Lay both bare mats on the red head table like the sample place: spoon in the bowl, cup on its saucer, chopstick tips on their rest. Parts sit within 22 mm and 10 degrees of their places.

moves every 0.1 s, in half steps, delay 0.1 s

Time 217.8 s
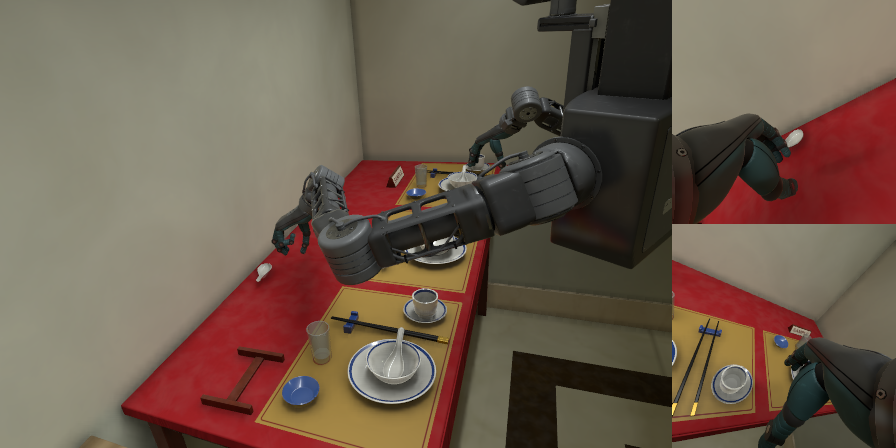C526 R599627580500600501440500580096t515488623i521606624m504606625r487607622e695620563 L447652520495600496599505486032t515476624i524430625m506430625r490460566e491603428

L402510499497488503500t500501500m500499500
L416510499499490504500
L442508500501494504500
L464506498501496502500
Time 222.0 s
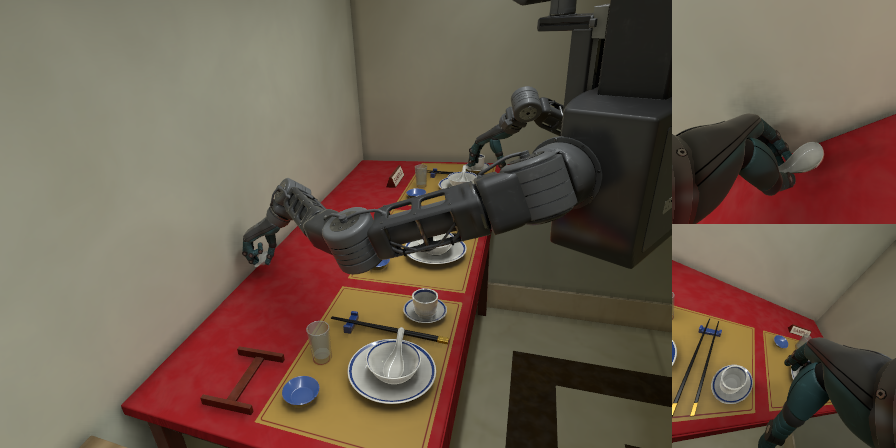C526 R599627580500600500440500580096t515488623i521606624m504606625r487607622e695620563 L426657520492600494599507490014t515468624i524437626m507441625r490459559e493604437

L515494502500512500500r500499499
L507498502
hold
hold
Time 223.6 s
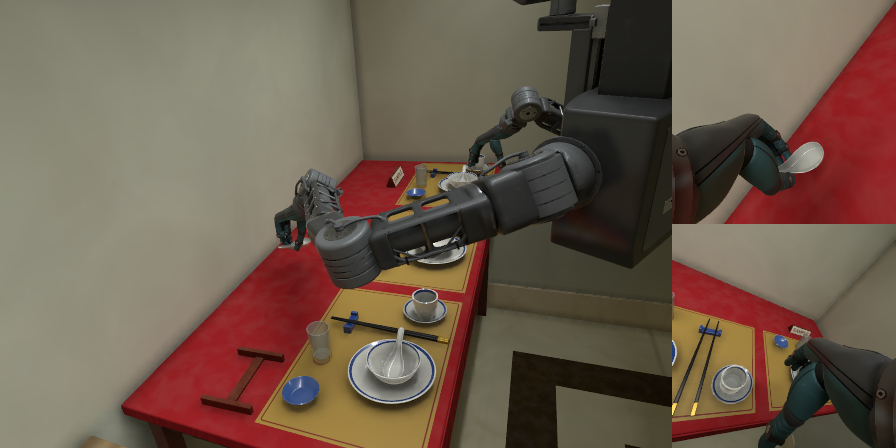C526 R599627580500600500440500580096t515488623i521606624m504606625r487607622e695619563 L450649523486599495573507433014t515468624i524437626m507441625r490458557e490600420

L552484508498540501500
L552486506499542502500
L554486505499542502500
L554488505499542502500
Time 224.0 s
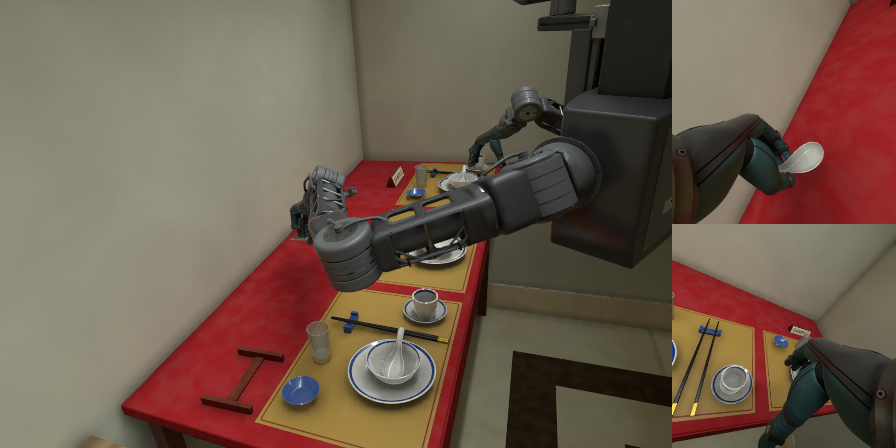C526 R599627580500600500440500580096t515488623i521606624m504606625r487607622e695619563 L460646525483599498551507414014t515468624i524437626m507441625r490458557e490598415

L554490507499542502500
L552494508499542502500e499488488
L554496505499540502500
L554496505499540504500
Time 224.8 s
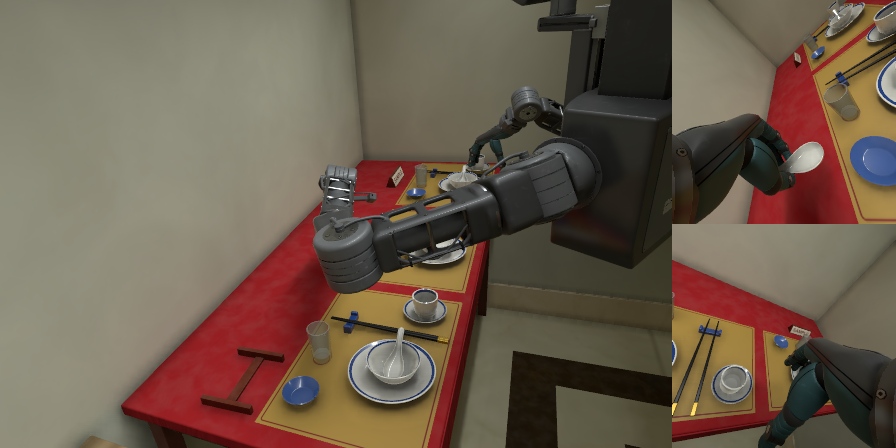C526 R599627580500600500440500580096t515488623i521606624m504606625r487607622e695620563 L481644527479597507496507400014t515468624i524437626m507441625r490458557e490596411

L552500508501542502500
L554502505501542504500
L554500505501542504500
L552500506501542504500
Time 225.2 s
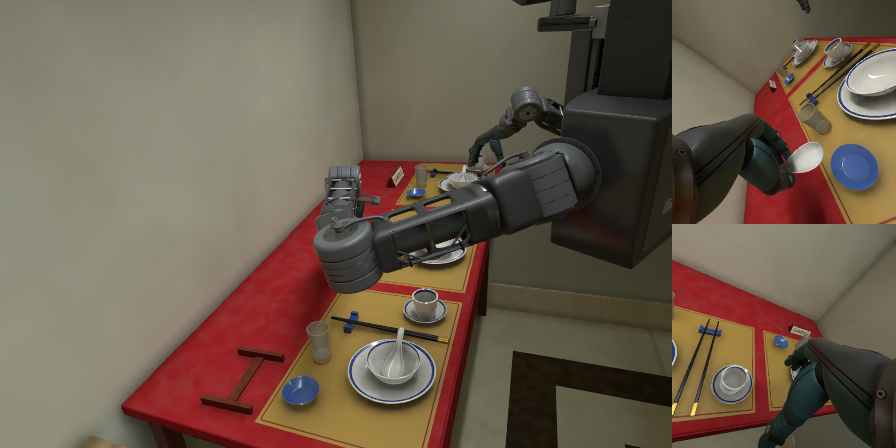C526 R599627580500600500440500580096t515488623i521606624m504606625r487607622e695620563 L492644529479597514468506406014t515468624i524437626m507441625r490458557e490596411

L552500506501542502500
L552500506502542501500
L552500506503540503500e499500517
L552500506503540503500
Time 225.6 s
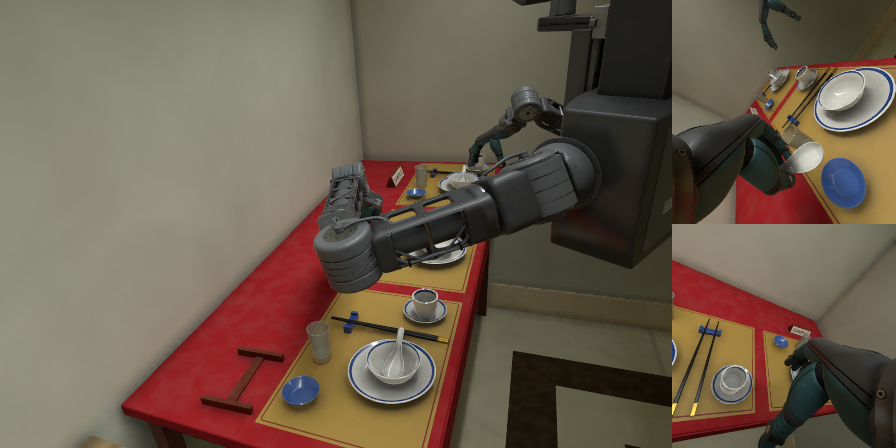C526 R599627580500600501440500580096t515488623i521606624m504606625r487607622e695620563 L502644530482596521442507419014t515468624i524437626m507441625r490458557e490598413

L552500506503542503500
L552500506502542501500
L550500507502542501500
L552500506502542501500
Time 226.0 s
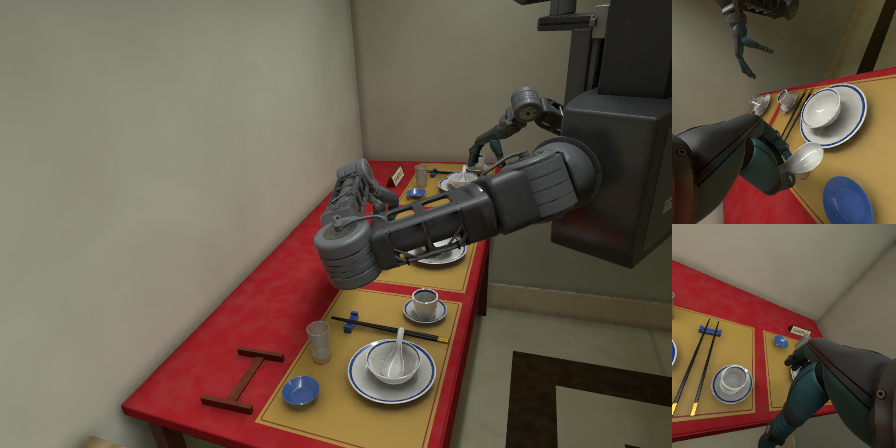C526 R599627580500600500440500580096t515488623i521606624m504606625r487607622e695619563 L513644532487595527422507438014t515468624i524437626m507441625r490458557e490599418

L549502505502542501500
L549500505502542501500
L550500507504542501500
L552500506504540501500
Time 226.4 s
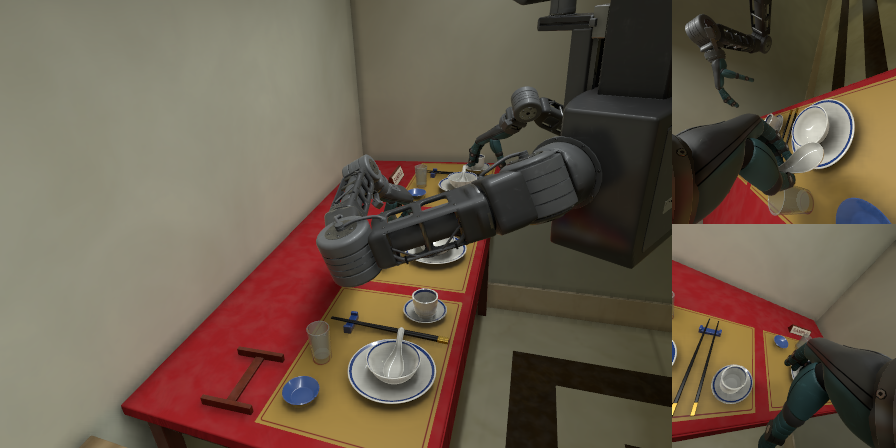C526 R599627580500600501440500580096t515488623i521606624m504606625r487607622e695619563 L523644533494595531407506464014t515468624i524437626m507441625r490458557e491602424

L550502507504540501500
L550502507502542501500
L550504508502542501500e507506548
L550508508504542501500
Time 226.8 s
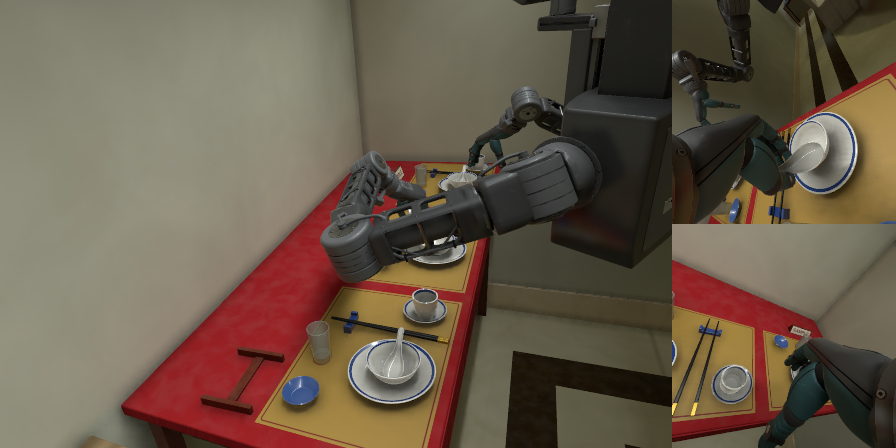C526 R599627580500600501440500580096t515488623i521606624m504606625r487607622e695619563 L534644534503594534401506492014t515468624i524437626m507441625r490458557e492605432

L550512507504542499500
L550520507504542499500
L550524507502540499500
L543532506502536499500
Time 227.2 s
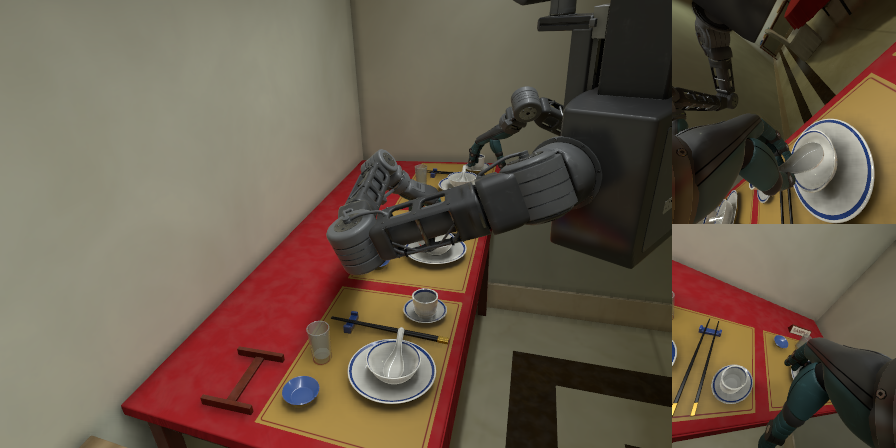C526 R599627580500600501440500580096t515488623i521606624m504606625r487607622e695620563 L544647536514593535402507521014t515468624i524437626m507441625r490458557e495607441

L535538505502528499500
L521550502502518499500
L509556502e510518507
L500548500e506512500
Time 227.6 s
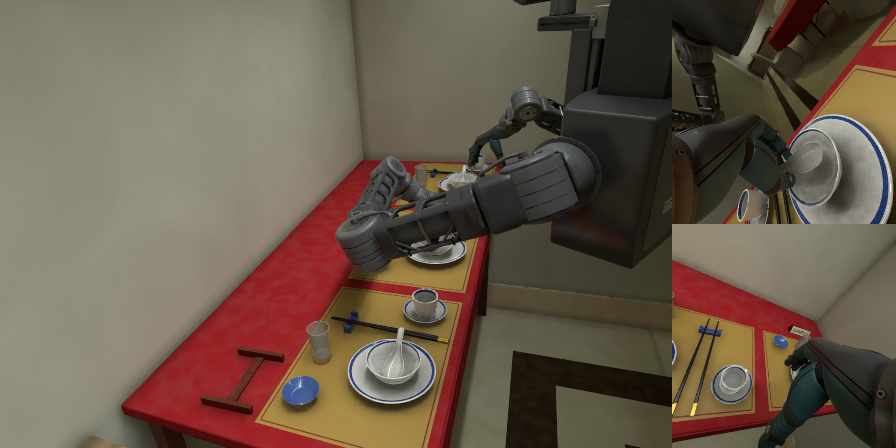C526 R599627580500600501440500580096t515488623i521606624m504606625r487607622e695620563 L551656537520592533408507538014t515468624i524437626m507441625r490458557e498611448

L500528500
L500512500
hold
hold
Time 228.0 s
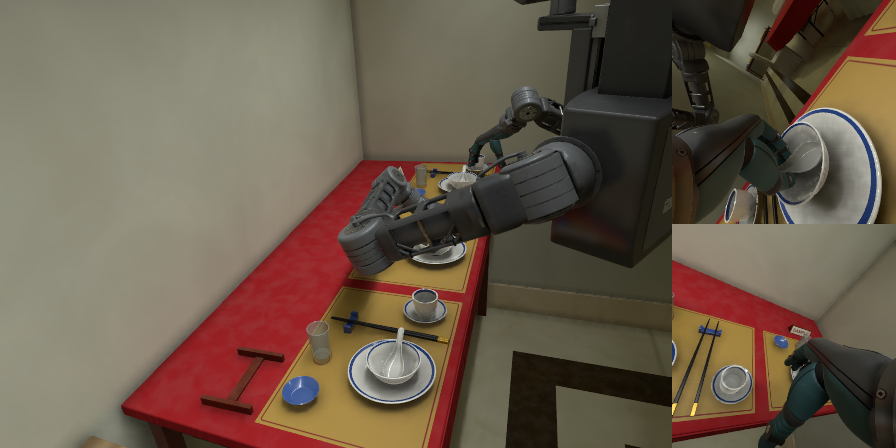C526 R599627580500600501440500580096t515488623i521606624m504606625r487607622e695619563 L551661537520592533408506537014t515468624i524438625m507441625r490458557e499613448

hold
Lt500497499i500502499m500501499
Lt501500500i500500501m500501500
Lt500502500i500498500m500498500
Lt500503500i500497500m500497500
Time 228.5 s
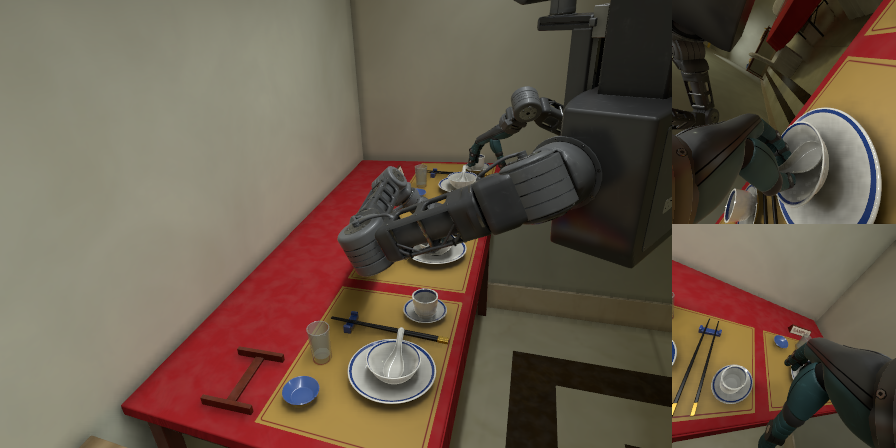C526 R599627580500600500440500580096t515488623i521606624m504606625r487607622e695619563 L551661537520592533407506537016t515469624i524437626m507440625r490458557e499613448

Lt500502500
Lt500501500i500499500
L500494500
L500480500
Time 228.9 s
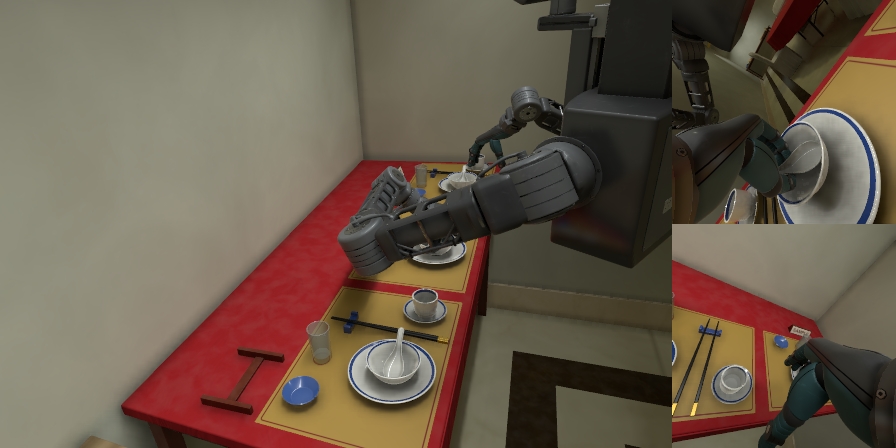C526 R599627580500600500440500580096t515488623i521606624m504606625r487607622e695619563 L551661537520592533407506537020t515471624i524435626m507438625r490458557e499613448

L500464500m500497500r500501502
L498452501r500501505
L500452500r500501505
L501462502r500501506
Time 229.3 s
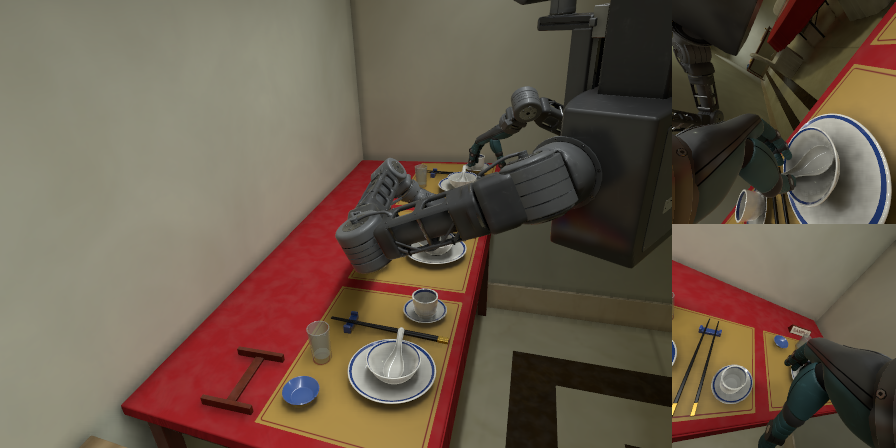C526 R599627580500600500440500580096t515488623i521606624m504606625r487607622e695619563 L551654537520592533407506537022t515471624i524435626m507435625r490459560e499611449

L500480500
L500492500
Lr500500501
Lr500500501
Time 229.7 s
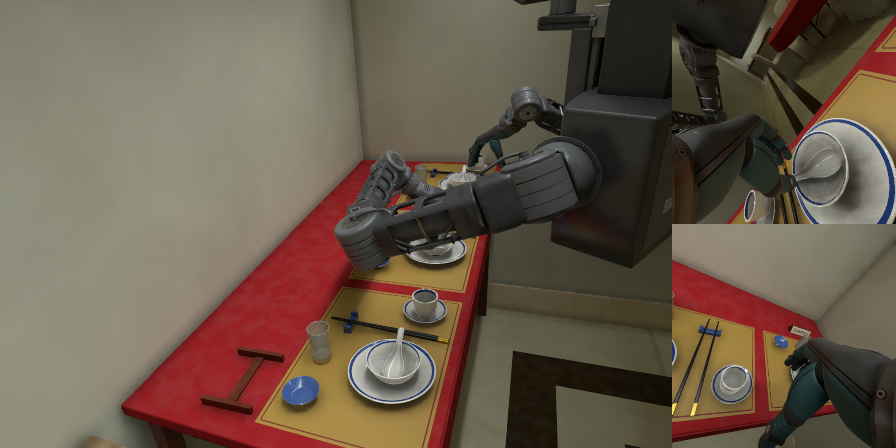C526 R599627580500600500440500580096t515488623i521606624m504606625r487607622e695619563 L551650537520592533407507537022t515472624i524435626m507435625r490460565e498610449

hold
L500498500t500506500i500494500m500494500
L504486499t500518500i500482500m500482500
L512468497t500529500i500471500m500472500
L521444492t500532499i500467498m500466500e490476503
L528424490i500477498e489468505
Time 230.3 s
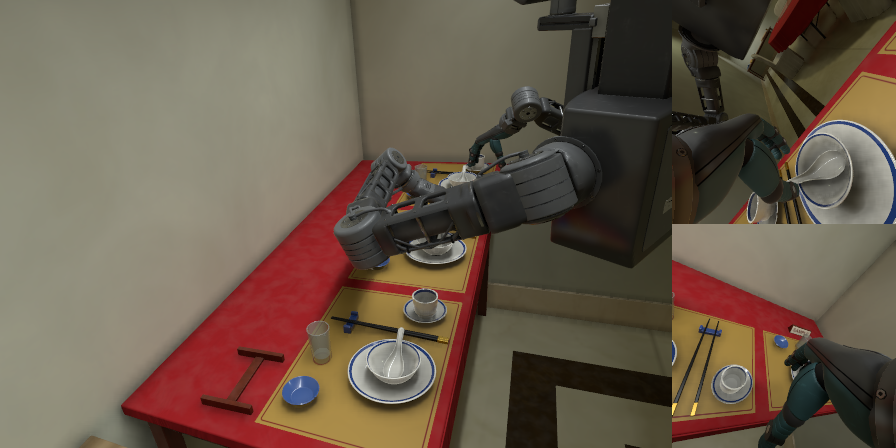C526 R599627580500600500440500580096t515488623i521606624m504606625r487607622e695619563 L552647537520592533407507537055t515487625i524418626m507418625r490460566e498609449

L534412486t500514498e489464505
L539412485
L545428483i500499500
L550448479
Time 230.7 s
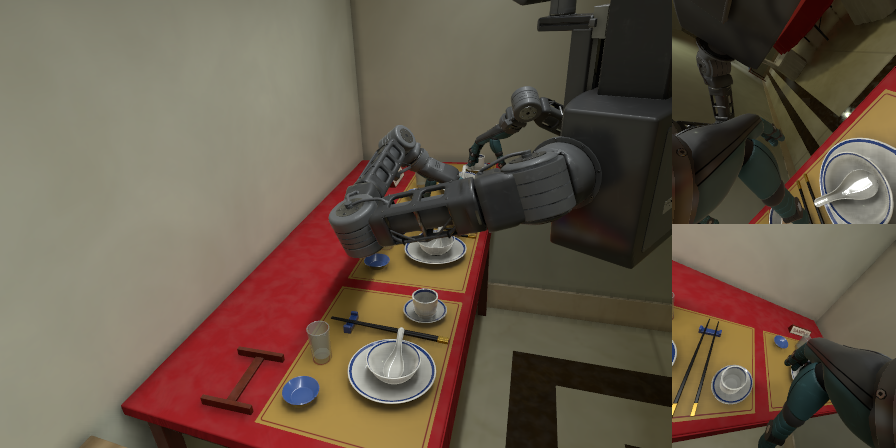C526 R599627580500600501440500580096t515488623i521606624m504606625r487607622e695620563 L558631534520592533407506537096t515512623i524395624m507395625r490460566e496602450

L560472477
L569488472
L573502471
L569506472
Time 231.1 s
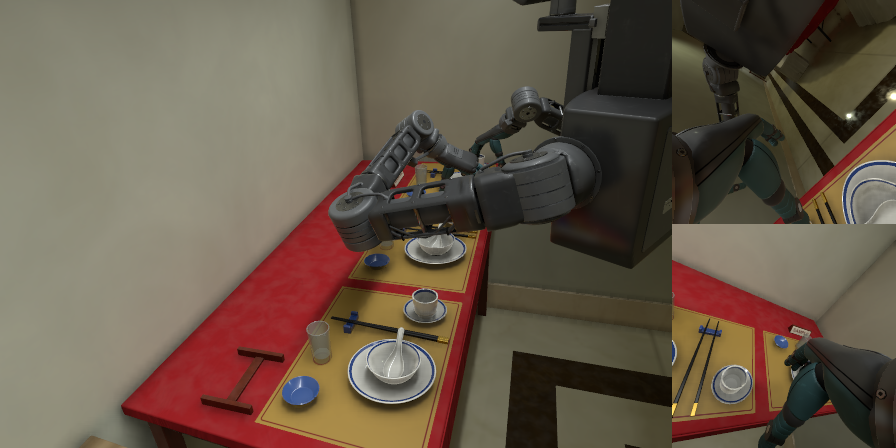C526 R599627580500600500440500580096t515488623i521606624m504606625r487607622e695620563 L570624530520592533407507537096t515512623i524394624m507394625r490460566e496601452

L552506479e505502509
L532504487e502498506
L513502494
hold
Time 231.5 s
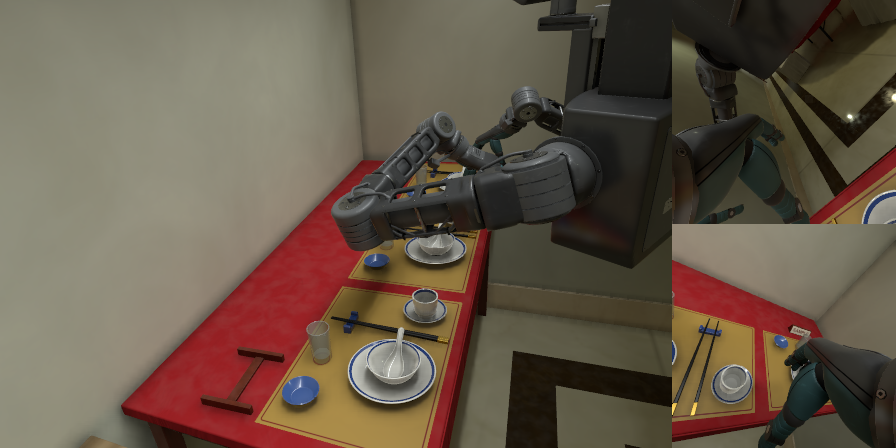C526 R599627580500600500440500580096t515488623i521606624m504606625r487607622e695619563 L580624525520592533407507537096t515512623i524394624m507394625r490460566e497601454

hold
hold
hold
L500500500
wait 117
L492500488498500501500
L482500472497498503500
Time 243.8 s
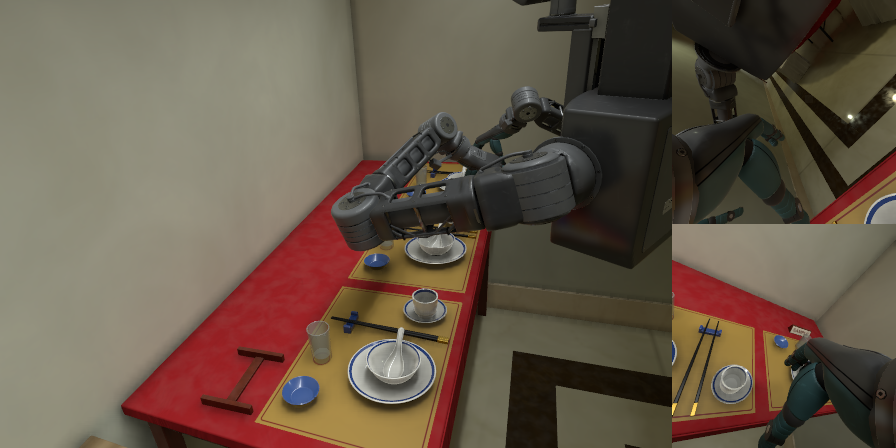C526 R599627580500600500440500580096t515488623i521606624m504606625r487607622e695620563 L581625525520592533408507537096t515512623i524394624m507394625r490460566e497601454

L464500448493496504500
L451498429491496505500
L442498415489496505500e473482412
L439500411488496508500e475478405
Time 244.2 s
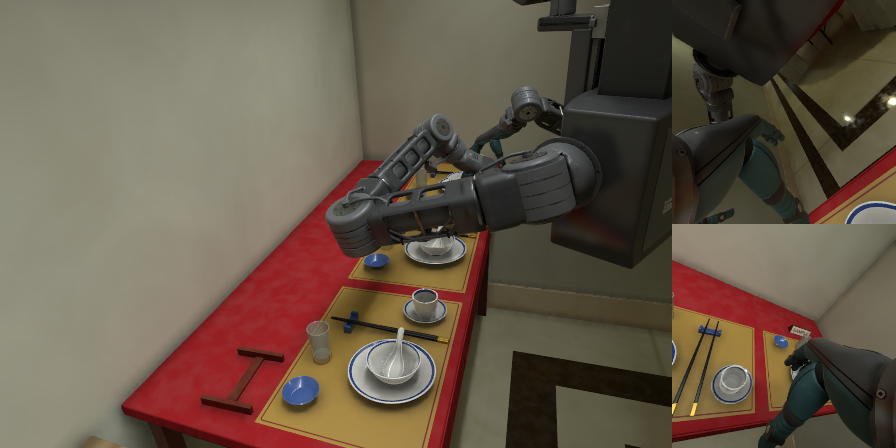C526 R599627580500600500440500580096t515488623i521606624m504606625r487607622e695620563 L575625516518594530407506535096t515512623i524394624m507394625r490460566e494601445

L437500410486494508500e480474400
L437500410486494508500e487474396
L438500407487496506500e493470390
L438500407487496506500
